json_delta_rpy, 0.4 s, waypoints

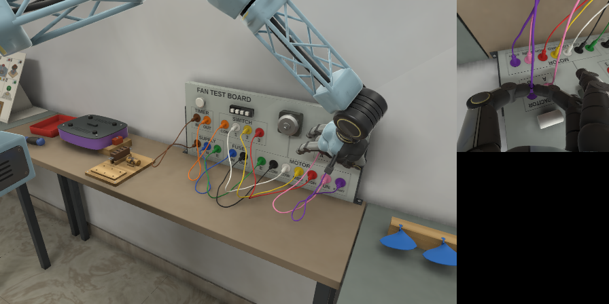R 717 -602 169, 68 11 -73, 16 94 30, 4, tips 0 -17 158, 30 92 178, 0 10 161, -30 92 178. Camera -171 -590 601, 84 29 -45, 34 -94 2

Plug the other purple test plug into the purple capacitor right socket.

{"arm": {"position": {"x": 4.8, "y": 0.5, "z": -0.5}, "rotation": {"roll": -0.1, "pitch": -0.1, "yaw": -0.1}, "grip": 0.00, "thumb": {"thumb_x": 0.0, "thumb_y": 10.1, "thumb_z": -6.1}, "index": {"index_x": 0.0, "index_y": 1.0, "index_z": -1.0}, "middle": {"middle_x": 0.0, "middle_y": -16.9, "middle_z": -10.0}, "ring": {"ring_x": 0.0, "ring_y": 2.1, "ring_z": -0.8}}}
